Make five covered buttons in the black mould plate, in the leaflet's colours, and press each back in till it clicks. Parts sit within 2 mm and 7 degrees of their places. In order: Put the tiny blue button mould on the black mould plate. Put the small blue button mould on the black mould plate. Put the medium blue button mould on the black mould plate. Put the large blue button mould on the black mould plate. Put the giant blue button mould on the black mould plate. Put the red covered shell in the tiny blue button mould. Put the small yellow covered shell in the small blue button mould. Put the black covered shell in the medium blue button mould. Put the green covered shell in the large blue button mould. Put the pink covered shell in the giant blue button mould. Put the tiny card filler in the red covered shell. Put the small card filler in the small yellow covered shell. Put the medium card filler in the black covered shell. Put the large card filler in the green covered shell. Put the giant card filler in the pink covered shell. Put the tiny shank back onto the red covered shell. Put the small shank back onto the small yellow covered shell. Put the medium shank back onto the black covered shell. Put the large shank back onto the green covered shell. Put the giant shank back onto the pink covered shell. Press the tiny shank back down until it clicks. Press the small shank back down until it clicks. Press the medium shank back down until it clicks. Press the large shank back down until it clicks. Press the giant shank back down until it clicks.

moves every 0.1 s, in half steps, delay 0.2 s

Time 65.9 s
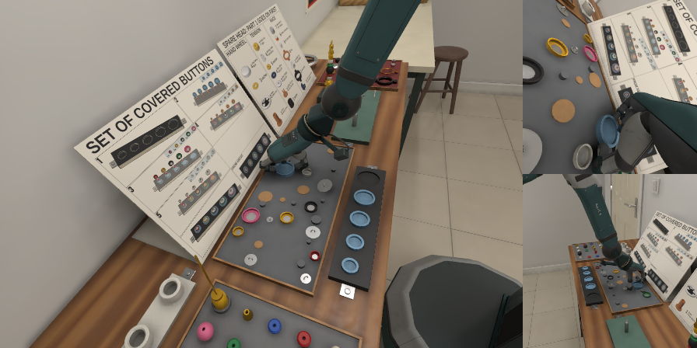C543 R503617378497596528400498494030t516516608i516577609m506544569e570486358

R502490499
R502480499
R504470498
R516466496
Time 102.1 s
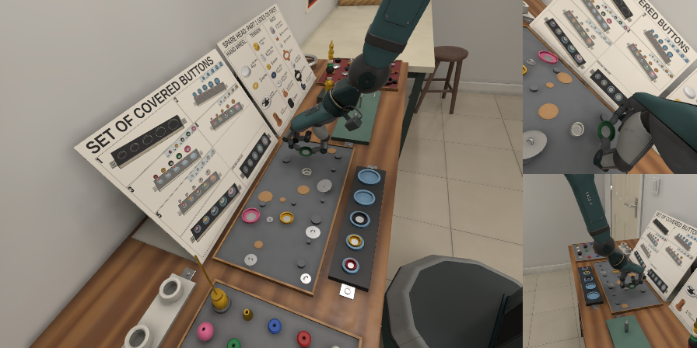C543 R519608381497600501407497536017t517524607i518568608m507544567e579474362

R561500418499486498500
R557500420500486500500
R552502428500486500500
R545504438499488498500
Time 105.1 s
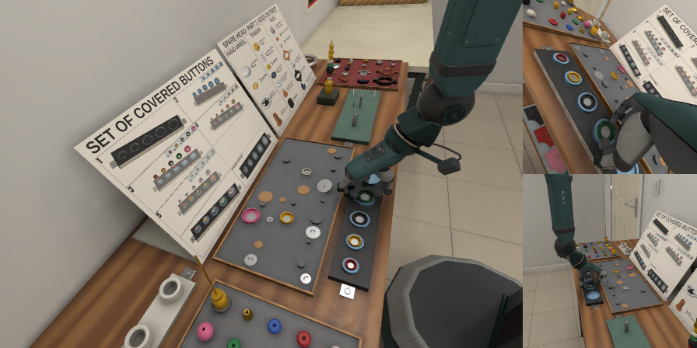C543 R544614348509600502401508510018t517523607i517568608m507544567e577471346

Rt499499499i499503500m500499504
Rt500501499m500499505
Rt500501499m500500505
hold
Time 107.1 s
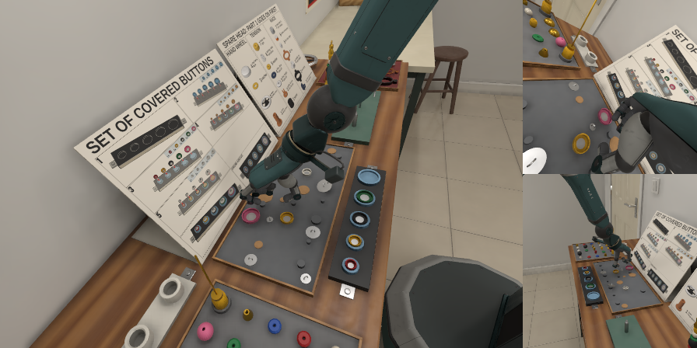C543 R492607343501600506400501498029t516517607i516577608m507544574e570480341

R465510495
R480514498501498502500
R491510499
R498506501
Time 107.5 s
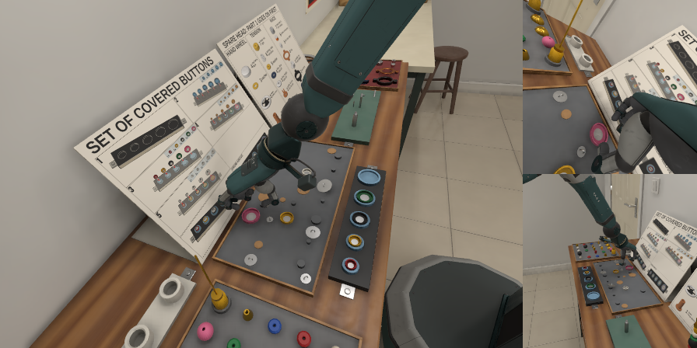C543 R482609342499600506400499496029t516517607i516577608m507544574e567487340

hold
hold
R500500500
hold
hold
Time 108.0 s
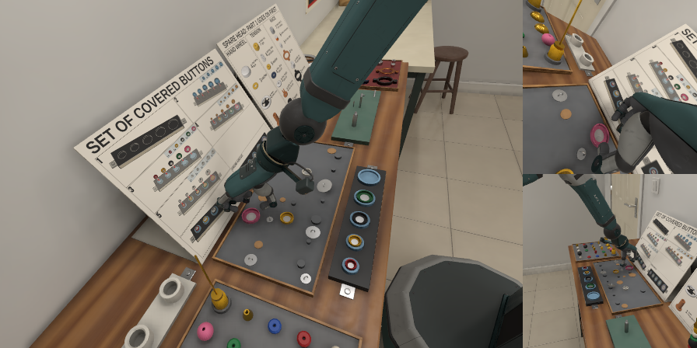C543 R482611342498600507400498496029t516517607i516577608m507544574e566489340

R501506502
R501514502
R501520502
R499524503
R499520503
R500514500
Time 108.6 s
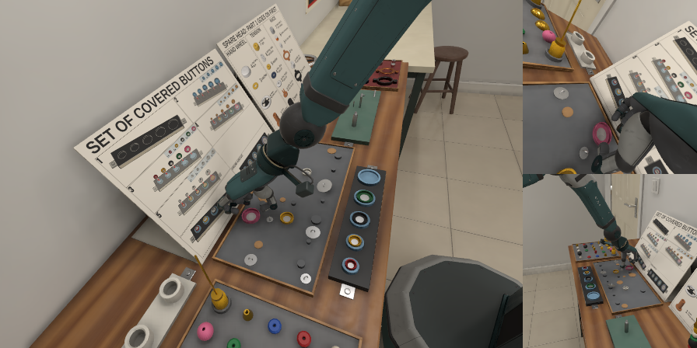C543 R482613342498600507400498496029t516517607i516577608m507544574e565491340

R502510499
hold
hold
Rt500505500i500495500
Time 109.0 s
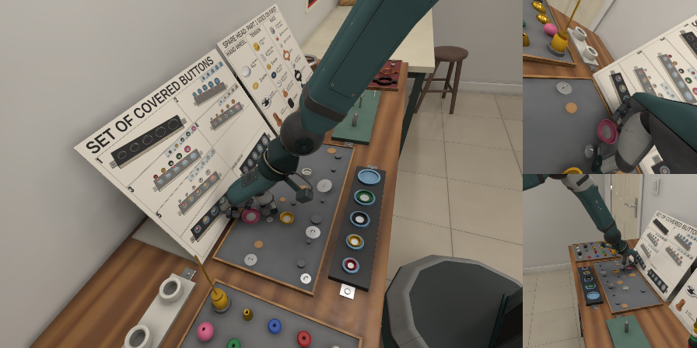C543 R482617342498600507400498496029t516517607i516577608m507544574e564494341

hold
Ri500495500
Rt501503500i501495500
Rt500499500i500499500
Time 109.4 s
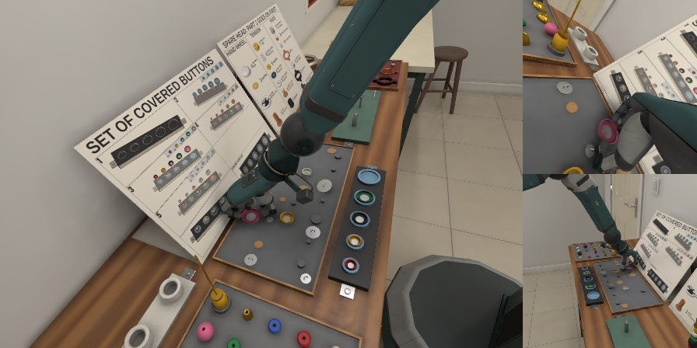C543 R482617342498600507400498496023t516521607i516573608m507544574e564494341

Rt500500499i500498499m500500497
hold
Rt500504499i500497499m500500497
Rm500500497
Rm500500497
Ri500497500m500500497
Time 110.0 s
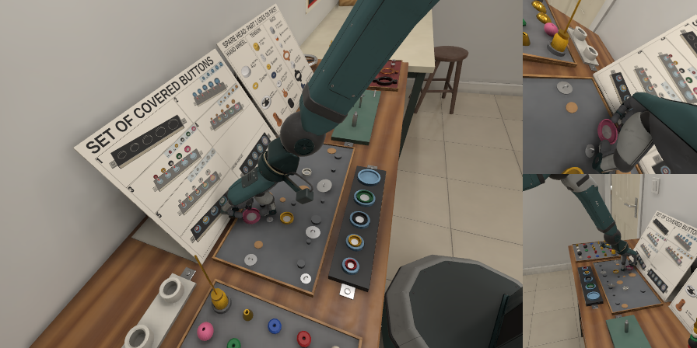C543 R482617342498600507400498496022t516520606i517571607m507544571e564494341

hold
R500494500m500500498
R500488500
R503476501i501496499
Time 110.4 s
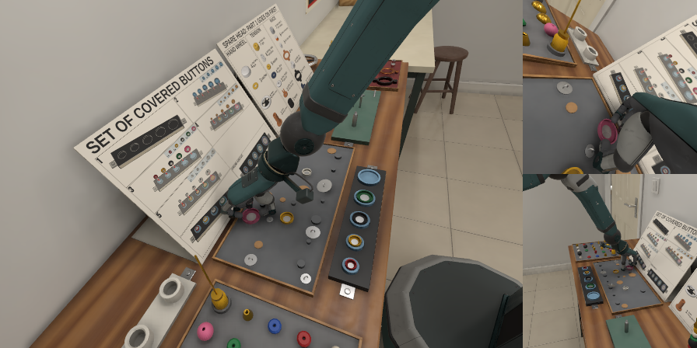C543 R482617342498600507400498496021t516521606i517571608m507544567e564494341

R508468503500502500500
R524464510
R543468515500504500500
R562480519500504500500
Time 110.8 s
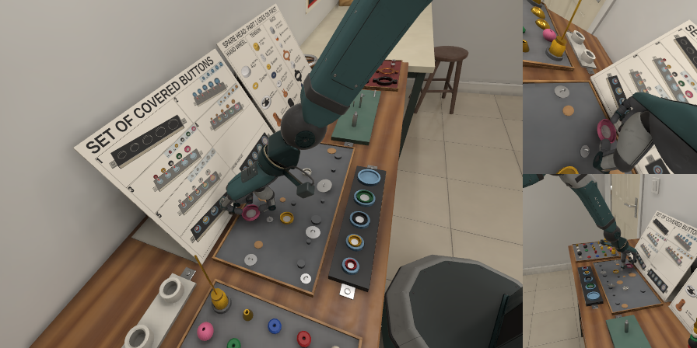C543 R482612342498600507400498496021t516522606i517571608m507544566e566490341

R577490524500506500500
R590498529500508500500
R596500532499508498500
R598500533499508498500
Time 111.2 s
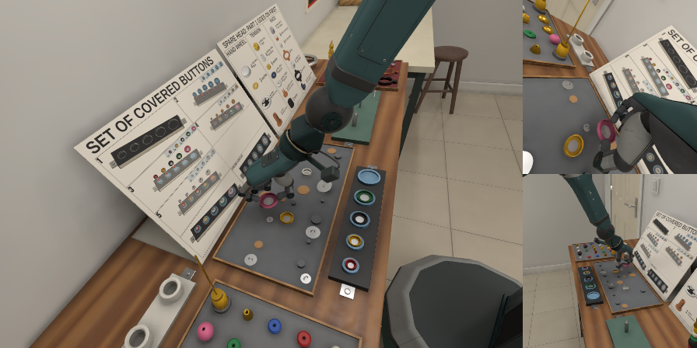C543 R494608346497600507400497499021t516522606i517571608m507544566e570480343

R598500533499508498500
R598500533499510498500
R601500534499510498500
R599500535500512500500
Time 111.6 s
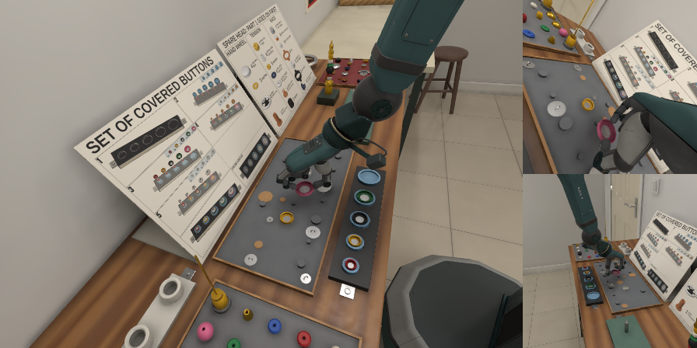C543 R515607352498600507400498506021t516522606i517571608m507544566e575473346

R596502533500512500500
R587502531501512497500
R576502527501510497500
R561504522499510498500
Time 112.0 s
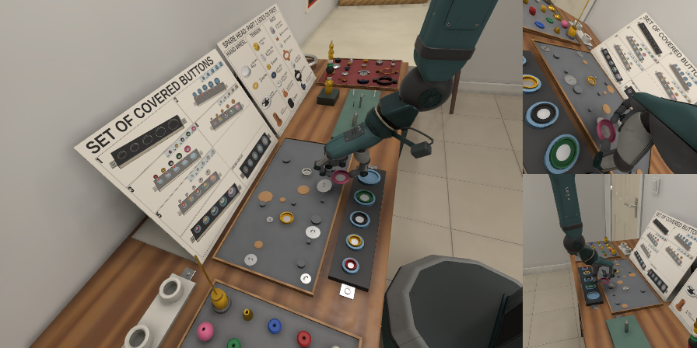C543 R536607358498600507401497514021t516522606i517571608m507544566e580468351

R548508517500508500500
R533512512500506500500
R521512509
R509510505
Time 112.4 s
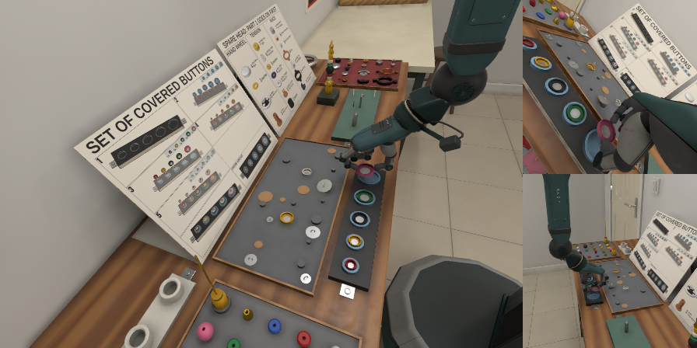C543 R549608363499600507402498521021t516522606i517571608m507544566e581468356

R503506503
hold
hold
hold
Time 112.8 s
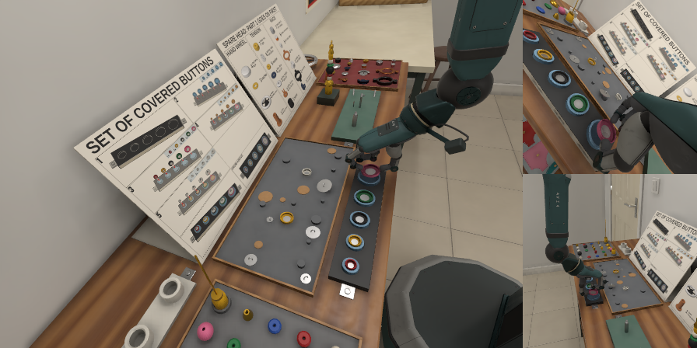C543 R552610364500600507403498522021t516522606i517571608m507544566e580470357

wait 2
R500504500501500502500
R499506498502500504500t501502500i500496498
R499510498500500506500
R499512498502502510500
R502514499502502510500
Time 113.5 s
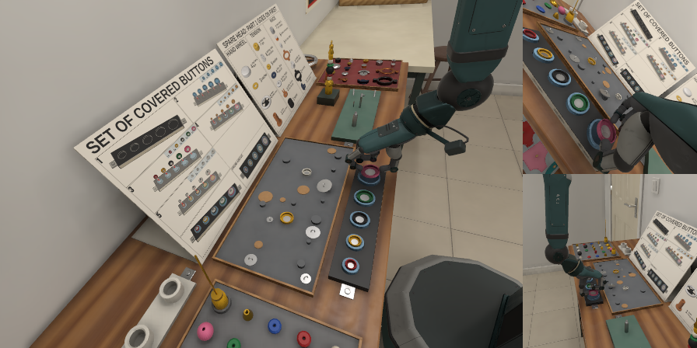C543 R552611364498600508403497522021t516522607i517571608m507544566e579471358

R502510499501502508500
R502508499500502506500
hold
R500504500501500502500
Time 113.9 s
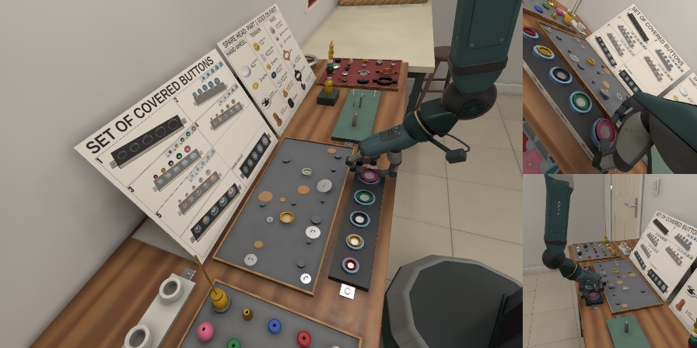C543 R551613363492599509403490523021t517521607i517571608m507544566e576476359

Ri500497499
R500500500t500501500i500499500
Rt500499500i500501500
Rt500496500i500503500
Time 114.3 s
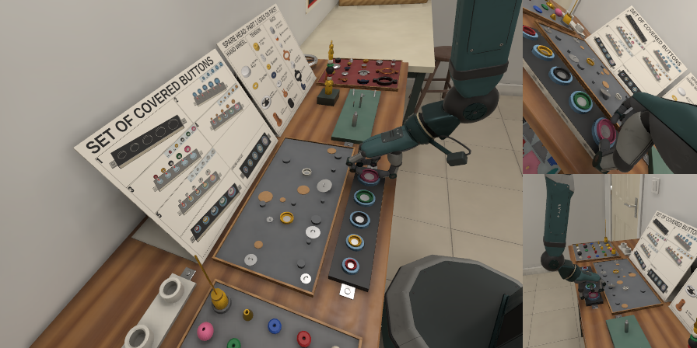C543 R551614363490599509404488524021t517522607i517571608m507544566e575477359

R500498500t499495500i500505499
hold
R500500500i499503500m500500501
Rm500500504
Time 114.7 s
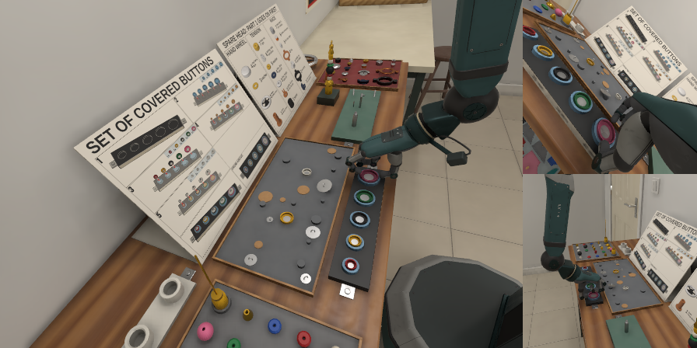C543 R551614363490599509404489524026t517518607i517574608m507544566e575477359

Rm500500506
Rt500501500m500500506
hold
R500498500
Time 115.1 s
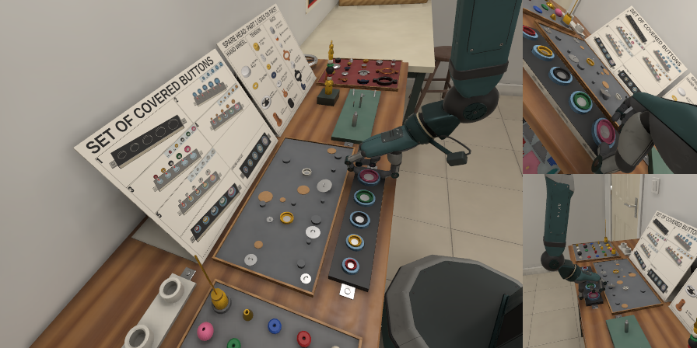C543 R551614363490599509404488524029t516517607i516577608m507544570e575477359

R500492500
R498484501m500500501
R490476498500498500500
R478472494502496499500t501505500i501494500
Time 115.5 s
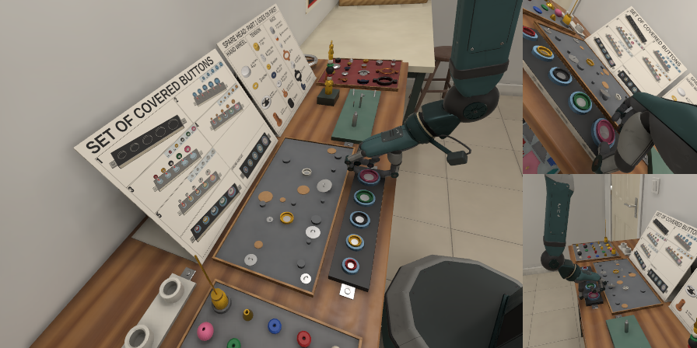C543 R551613363490599509404488524028t516517607i516577608m507544573e576476359

R457478490501490497500t501512500i501488500
R436486486503488497500i501488500
R420494484503486497500i501495500
R410496481503484497500t501504500i501496500
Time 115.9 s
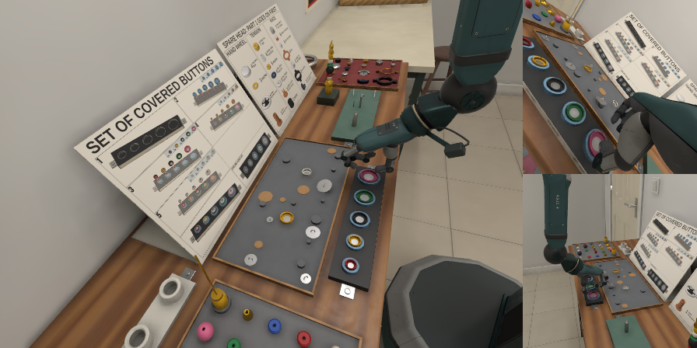C543 R547608362491599509403489520020t517522607i517571608m507544574e579471356

R407498480503484497500t500501500i500499500
R406498478503486497500t500497498i501495498m500500499
R406500478503486497500t500499499i500499500m499500500
R408500478503486497500t500502499i500497499
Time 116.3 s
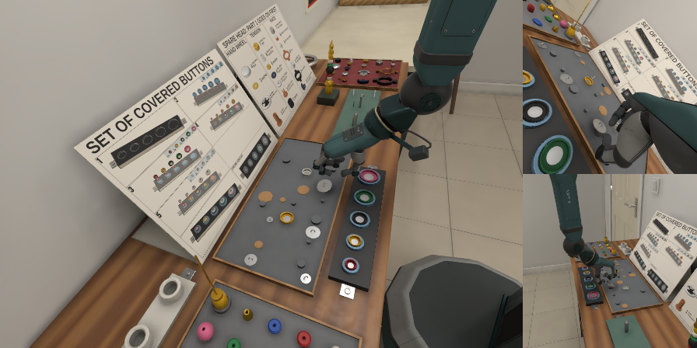C543 R529608359493599511401492509008t518530607i518564608m507544574e578471351

R418500480504488498500t501508497i501494497m500500497
R430502484504490498500t500501500i500499500m501500500
R444506486502494499500t500499501i499503501m500500501
R459512489502496499500t500498502i499504502
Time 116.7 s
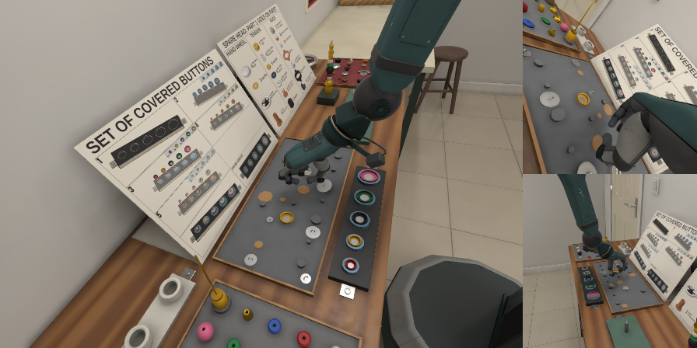C543 R510608355494599513400494499005t518532605i518560606m506544573e574475347

R474514494
R488516496500498500500
R495512498
hold
